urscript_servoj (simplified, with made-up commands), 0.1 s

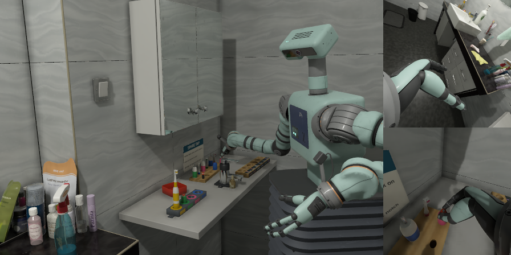R joints -2 37 41 75 17 -68 118, 281 -779 824, 53 -28 -80, -50 -86 -3, 5, tips 13 26 105, 13 50 106, 5 37 54. L joints -58 56 49 132 97 -38 96, 294 456 1034, 64 -68 -37, -52 -73 45, 81, tips 13 10 103, 18 -89 104, 3 -89 105. Torso joints 275. Base. Camera 510 1225 1401, -3 -98 -19, -100 3 -3
right: servoj([-0.0431, 0.6427, 0.7178, 1.3154, 0.3035, -1.1816, 2.0653])
right: rq_move(241)
right: set_thumb([0.013, 0.026, 0.105])
right: set_index([0.013, 0.050, 0.106])
right: set_middle([0.005, 0.037, 0.054])
left: servoj([-1.0050, 0.9793, 0.8483, 2.2972, 1.7007, -0.6657, 1.6695])
left: rq_move(0)
left: set_thumb([0.013, 0.010, 0.103])
left: set_index([0.018, -0.089, 0.104])
left: set_middle([0.003, -0.089, 0.105])
set_torso([0.275])
set_base([0.000, 0.000, 0.0000])

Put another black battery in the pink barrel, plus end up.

right: servoj([-0.0431, 0.6429, 0.7182, 1.3163, 0.3039, -1.1829, 2.0651])
right: rq_move(228)
right: set_thumb([0.013, 0.023, 0.105])
right: set_index([0.013, 0.055, 0.106])
set_base([0.000, 0.000, 0.0002])
